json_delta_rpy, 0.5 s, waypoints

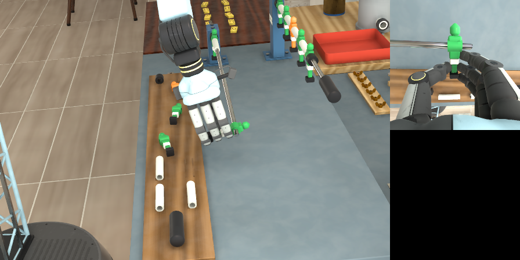R 728 -203 111, 26 -3 -96, 13 -99 6, 8, tips 0 -19 175, 30 16 178, 0 13 178, -30 17 178. Camera 853 -1588 873, -11 87 -48, 99 9 -8

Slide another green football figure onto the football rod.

{"arm": {"position": {"x": -32.1, "y": 9.3, "z": 18.0}, "rotation": {"roll": -0.1, "pitch": 0.0, "yaw": 0.4}, "grip": 0.11, "thumb": {"thumb_x": 0.0, "thumb_y": -6.3, "thumb_z": 0.2}, "index": {"index_x": 0.0, "index_y": 6.4, "index_z": -0.3}, "middle": {"middle_x": 0.0, "middle_y": 7.3, "middle_z": -0.2}, "ring": {"ring_x": 0.0, "ring_y": 6.0, "ring_z": 0.0}}}
